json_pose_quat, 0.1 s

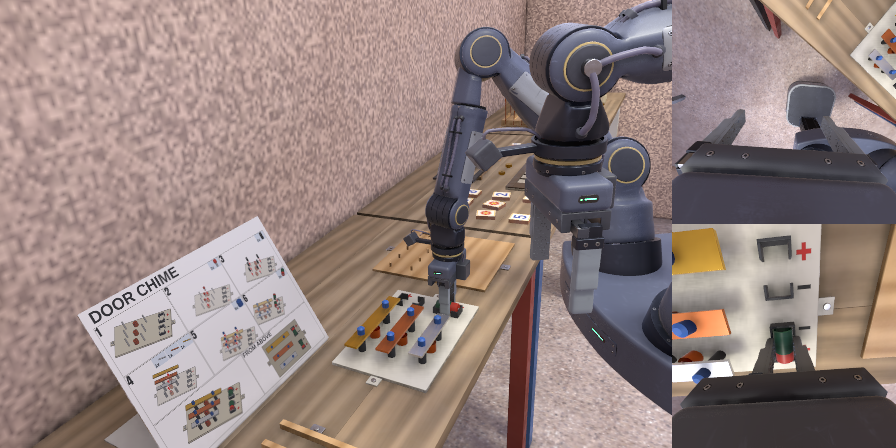R 384 -198 19, 0 0 -100, -50 -86 0, 25. L 349 303 358, 0 0 -100, 0 -100 0, 110. Base. Camera 561 829 651, 5 -92 -38, -100 -1 -9
{"right": {"position": [0.384, -0.198, 0.019], "rotation": [0.000, -0.966, 0.260, -0.003], "gripper": 0.025}, "left": {"position": [0.349, 0.303, 0.358], "rotation": [0.000, 1.000, 0.000, -0.001], "gripper": 0.110}, "base": [0.000, 0.000, 0.000]}

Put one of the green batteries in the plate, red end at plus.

{"right": {"position": [0.384, -0.198, 0.018], "rotation": [0.000, -0.966, 0.260, -0.002], "gripper": 0.036}, "left": {"position": [0.349, 0.303, 0.359]}}
